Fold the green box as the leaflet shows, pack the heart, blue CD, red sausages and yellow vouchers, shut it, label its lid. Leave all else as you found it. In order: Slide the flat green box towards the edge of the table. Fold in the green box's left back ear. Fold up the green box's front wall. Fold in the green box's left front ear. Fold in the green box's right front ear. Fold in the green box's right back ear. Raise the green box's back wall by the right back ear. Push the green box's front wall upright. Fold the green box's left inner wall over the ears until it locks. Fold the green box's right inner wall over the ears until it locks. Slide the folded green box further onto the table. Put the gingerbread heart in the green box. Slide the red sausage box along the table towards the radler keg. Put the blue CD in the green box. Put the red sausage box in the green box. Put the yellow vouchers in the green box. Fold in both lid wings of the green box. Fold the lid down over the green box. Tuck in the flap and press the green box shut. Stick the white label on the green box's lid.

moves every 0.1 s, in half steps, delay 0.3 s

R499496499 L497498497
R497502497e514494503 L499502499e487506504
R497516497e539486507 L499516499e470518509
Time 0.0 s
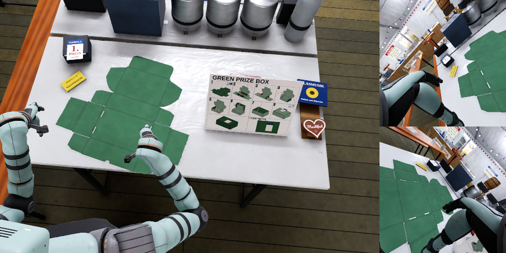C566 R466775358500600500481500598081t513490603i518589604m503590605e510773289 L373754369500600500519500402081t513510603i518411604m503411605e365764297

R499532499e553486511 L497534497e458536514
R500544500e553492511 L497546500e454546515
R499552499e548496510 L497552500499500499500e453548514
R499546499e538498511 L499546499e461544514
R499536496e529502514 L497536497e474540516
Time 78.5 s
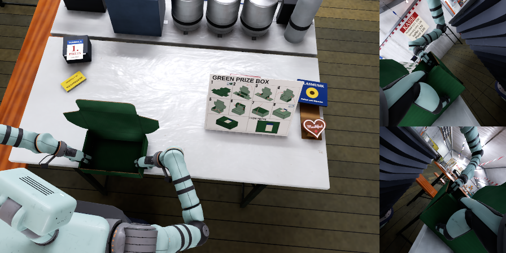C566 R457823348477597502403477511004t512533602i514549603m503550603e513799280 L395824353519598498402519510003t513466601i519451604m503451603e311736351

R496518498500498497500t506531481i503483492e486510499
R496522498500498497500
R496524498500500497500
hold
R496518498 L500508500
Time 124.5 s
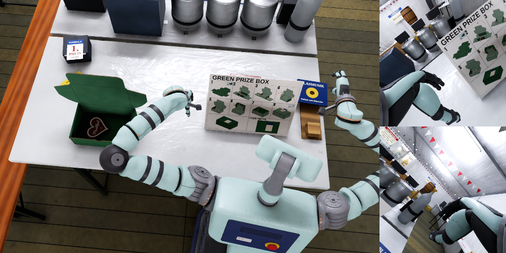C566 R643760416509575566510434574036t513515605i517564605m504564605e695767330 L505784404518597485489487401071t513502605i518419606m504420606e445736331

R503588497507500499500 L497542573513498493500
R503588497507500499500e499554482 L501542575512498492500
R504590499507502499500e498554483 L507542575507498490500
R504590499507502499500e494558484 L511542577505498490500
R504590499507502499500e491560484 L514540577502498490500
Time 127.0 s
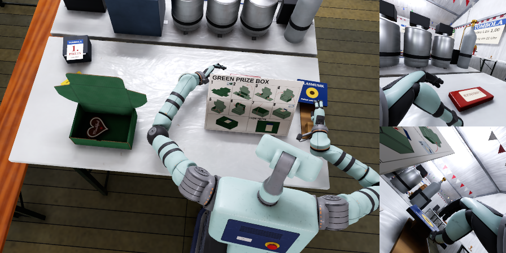C566 R645811417513564576510423564037t513515605i517564605m504564605e694799319 L545820462584553493485511402080t513507604i518415605m504415606e472803375

hold
hold
hold
L517508501t500495500i500503500m500504500
L535520503500502500500
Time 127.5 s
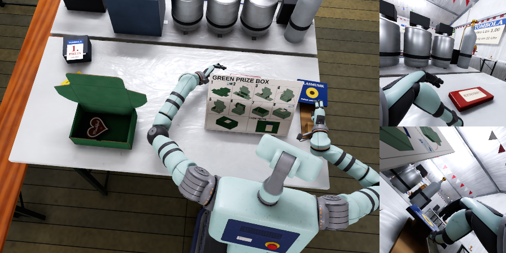C566 R645811417513564576510423564037t513515605i517564605m504564605e694799319 L545820462584553493485511402080t513507604i518415605m504415606e472803375

L541524503t500495500i500503500m500504500
L541522503t500496500i500503500m500505500
L543516499t500496500i500504500e532508514
L540512496t500496500m500505500e528504512
L526506495t500496500i500503500m500505500e519504509
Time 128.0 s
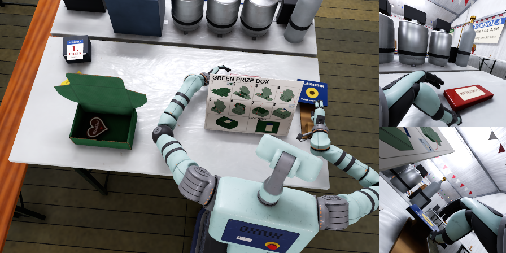C566 R645812417513564575510423564037t513515605i517564605m504564605e694799319 L553825463584553492484511402069t513501605i518419606m504420605e479806377

Lt499496500i500503500m500505500e513502505
R499496499 Lt499496500i500503500m500505500
Lt499496500i500503500m500505500
Lt499496500i500503500m500505500
Lt499496500i500503500m499505500
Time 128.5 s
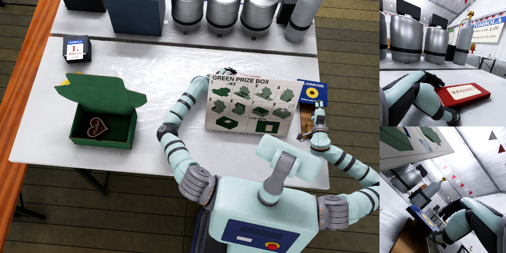C566 R645811417513564576510423563037t513515605i517564605m504564605e694799319 L559827463584553492484511402058t514496605i518424606m504426606e482806379

Lt499496500i500503500m499505500
Lt499501500i500503500m499500500
Lt499498500i500500499m499501500
Lt500494500i500502500m500503499
L494498497t500489499i500505500m500504499
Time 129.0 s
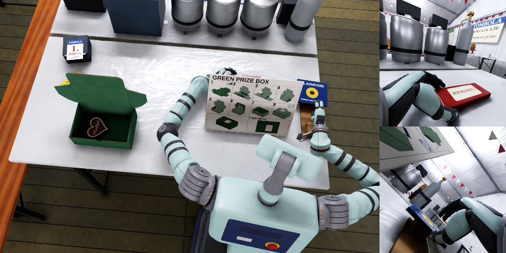C566 R645811417513564576510423564037t513515605i517564605m504564605e694799319 L559827463584553492484511402053t513493605i518427606m504429606e482806379

L470498500500502503500t500489499m500505499
L443496503500502506500t500489499i499507500m499506499
L430496504501500510500i499508500m499507499
L429496503501498516500
L432496503502500520500
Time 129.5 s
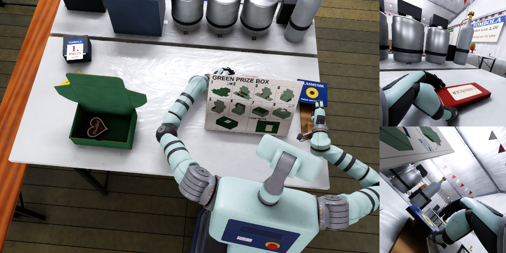C566 R646811417513564576510423564037t513515605i517564605m504564605e694799319 L553827463583555491483511402050t513491604i518428605m504429605e480806378

L433496504503500524500
L433496504502500526500
L432496503502500528500
L430496504503500530500
L433496504502500531500
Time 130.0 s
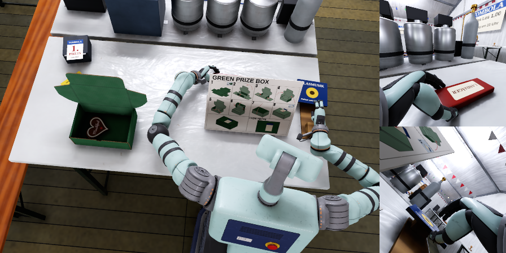C566 R645811417513564576510423563037t513515605i517564605m504564605e694799319 L534827465571570493481510402050t513491604i518429606m504430605e471800376

L433496504502498531500
L438498503502498528500e486468502
L462498500501500518500
L486498499
hold
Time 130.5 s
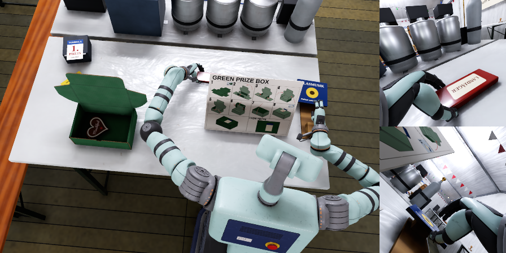C566 R645811417513564576510423564037t513515605i517564605m504564605e694799319 L515827466549587495479507402050t514492604i517429606m504430605e465791375

hold
Lt500491500i500504500m500503500
Lt500497500i500501500m500501500
Lt500501500i500499500m500499500
Lt500501500i500499500
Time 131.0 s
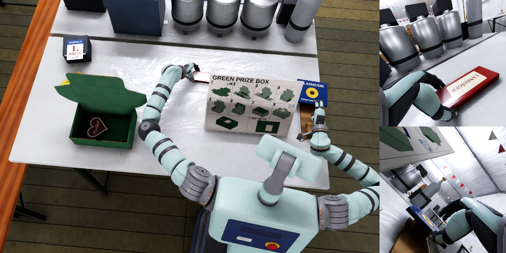C566 R645811417513564576510423563037t513515605i517564605m504564605e694799319 L513827466547588495479506402050t513492605i517429606m504430605e465790375

Lt500501500i500498500m500498500
Lt500502500i500497500m500497500
Lt500506500i500494500m500492500
Lt499511500i500490500m499486500
Lt499512499i500493500m499486500
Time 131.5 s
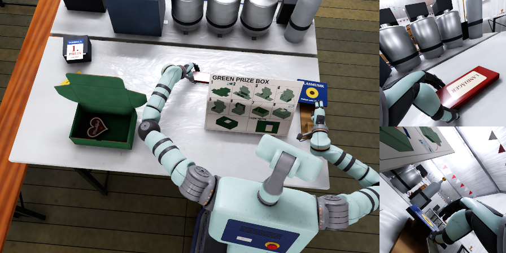C566 R645811417513564576510423564037t513515605i517564605m504564605e694799319 L513827466546588495479506402055t514495605i517426606m504429605e465790375

Lt499510499m499489500
L504496496501500501500t499505499
L519496494501498510500t500499500m499498500
L533496491499496520500t500496501m500503500
L540494490498494524500m500505500
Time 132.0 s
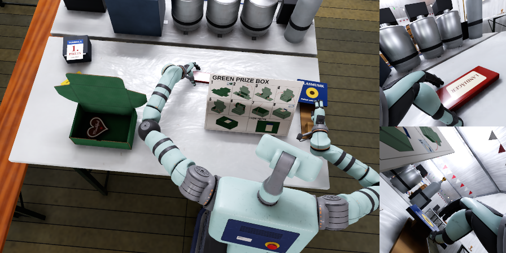C566 R645811417513564575510423564037t513515605i517564605m504564605e694799319 L513827466546589495479506402081t513509604i518418606m504412605e465790375

L542496489499494525500t500498500m500506500
L542496489500494524500
L537496490499494523500t500499500m500504501
L523496492499496514500
hold
